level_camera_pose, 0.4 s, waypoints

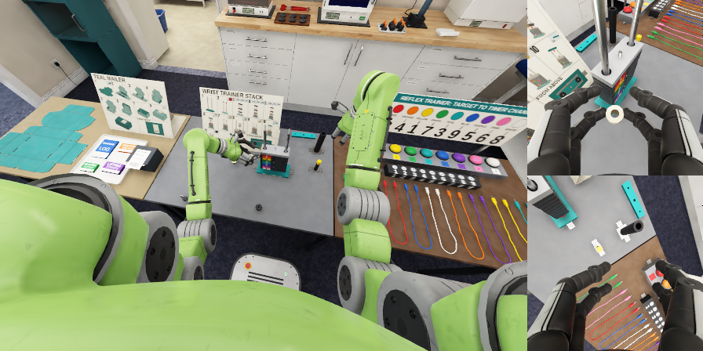R 305 524 485, 5 96 26, 64 -23 73, 63, tips 18 -13 146, 18 66 147, -18 66 147, -18 -13 147. L -49 622 469, 69 66 28, 37 0 -93, 39, tips 18 27 147, 18 -28 147, -18 -19 146, -18 18 146. Base. Camera 799, 0 87 50, 100 0 0
R576631371505596526564477573063t500500500i500500500m500500500r500500500 L488655367569566528537500407039t500500500i500500500m500500500r500500500 B500500500

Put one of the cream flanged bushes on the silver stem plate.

Rr500499500 L504631360554569549565502424039m500515494r500485494 B500501500
